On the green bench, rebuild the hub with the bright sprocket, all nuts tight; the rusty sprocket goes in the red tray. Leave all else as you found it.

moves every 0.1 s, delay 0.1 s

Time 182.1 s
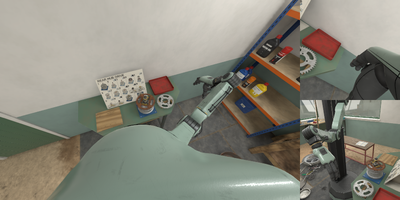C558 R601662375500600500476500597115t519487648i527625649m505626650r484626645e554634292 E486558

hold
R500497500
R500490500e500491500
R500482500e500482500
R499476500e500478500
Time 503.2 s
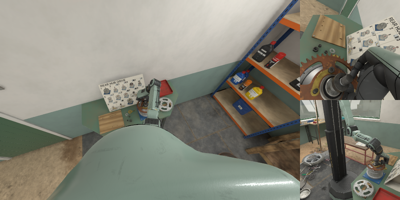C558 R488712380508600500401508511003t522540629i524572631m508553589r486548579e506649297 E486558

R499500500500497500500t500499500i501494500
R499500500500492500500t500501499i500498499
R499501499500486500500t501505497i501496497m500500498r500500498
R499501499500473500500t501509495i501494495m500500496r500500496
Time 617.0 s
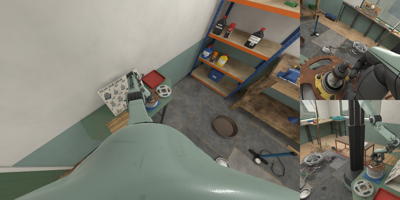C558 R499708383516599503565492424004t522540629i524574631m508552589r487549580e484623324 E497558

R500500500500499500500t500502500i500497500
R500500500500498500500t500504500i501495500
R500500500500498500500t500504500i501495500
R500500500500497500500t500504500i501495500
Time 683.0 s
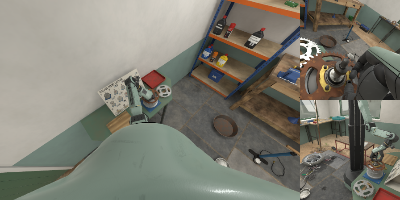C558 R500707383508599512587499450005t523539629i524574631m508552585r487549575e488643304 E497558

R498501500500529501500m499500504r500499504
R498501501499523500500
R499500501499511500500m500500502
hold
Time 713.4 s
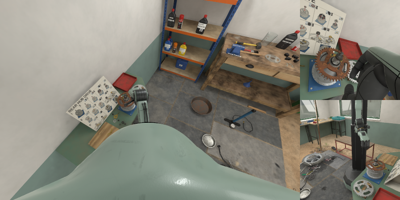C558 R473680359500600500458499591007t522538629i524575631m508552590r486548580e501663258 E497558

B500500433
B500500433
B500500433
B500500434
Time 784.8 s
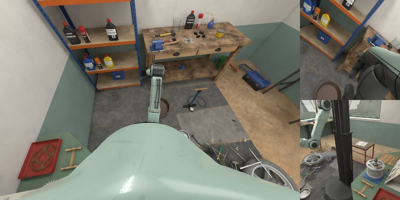C558 R504660390500600500483500599007t522538629i524575631m508552590r486548580e508652291 E497558

B500500480
R499500500 B500500485
B500500490
R499500500 B500500495
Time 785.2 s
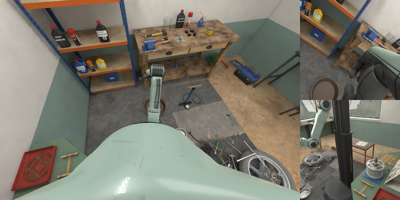C558 R503660390500600500483500599007t522538629i524575631m508552590r486548580e507652291 E497558

B498500499
B493500500
B486500500
B478500500
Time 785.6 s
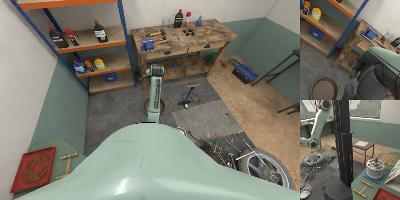C558 R503661390500600500483500599007t522538629i524575631m508552590r486548580e507652289 E497558

B470500500
B464500500
B458500500
B453500500
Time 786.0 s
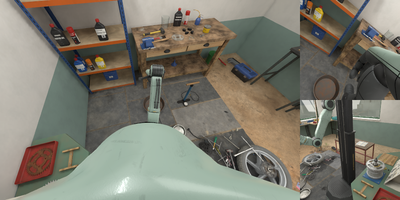C558 R503660390500600500483500599007t522538629i524575631m508552590r486548580e507652288 E497558

B448500500
B444500499
B441500499
B439500499
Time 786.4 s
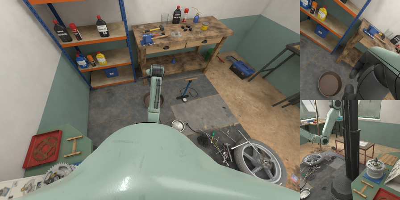C558 R503660390500600500483500599007t522538629i524575631m508552590r486548580e507652288 E497558

B438500500
B438500500
B439500500
B441500499
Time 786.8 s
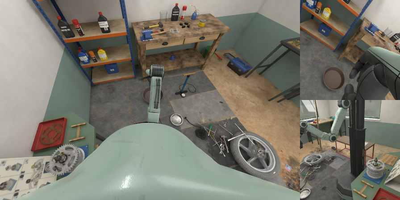C558 R503660390500600500483500599007t522538629i524575631m508552590r486548580e507652288 E497558

B443500499
B447500499
B451500500
B457500500
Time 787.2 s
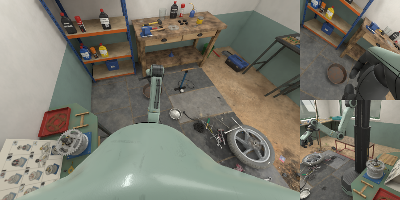C558 R503660390500600500483500599007t522538629i524575631m508552590r486548580e507652289 E497558

B463500500
B469500500
B476500500
B483500500
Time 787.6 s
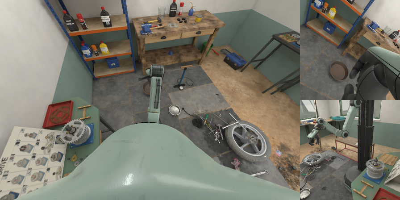C558 R503660390500600500483500599007t522538629i524575631m508552590r486548580e507652290 E497558

B491500500
B497500501
B500500505
B501500512
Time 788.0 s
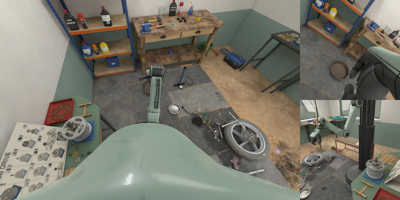C558 R503660390500600500483500599007t522538629i524575631m508552590r486548580e507652291 E497558

B501500520
B500500527
R498500500500499500500 B500500533
B500500538
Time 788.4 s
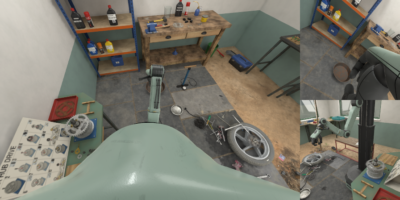C558 R503660390500600500483500599007t522538629i524575631m508552590r486548580e506652291 E497558

B500500543
B500500548
B500500553
R499499499 B500500557
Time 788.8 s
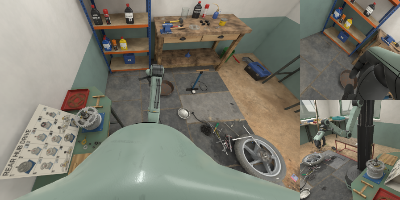C558 R503660390500600500482500598007t522538629i524575631m508552590r486548580e505652291 E497558

B500500561
B500500563
B500500565
B500500567
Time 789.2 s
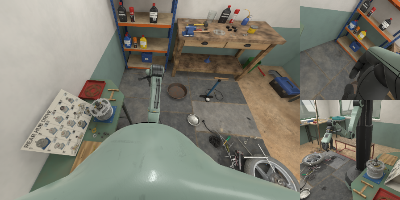C558 R503660390500600500482500598007t522538629i524575631m508552590r486548580e505652291 E497558

B500500568
B500500567
B500500566
R500500500 B500500565
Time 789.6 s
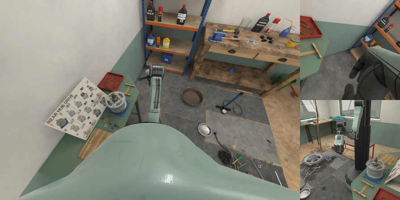C558 R503660390500600500482500598007t522538629i524575631m508552590r486548580e505652291 E497558

B500500563
B500500560
B500500556
B500500553
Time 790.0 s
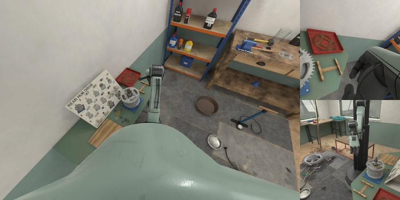C558 R503660390500600500482500598007t522538629i524575631m508552590r486548580e506652291 E497558

B500500548
B500500543
R501500500 B500500538
B500500532
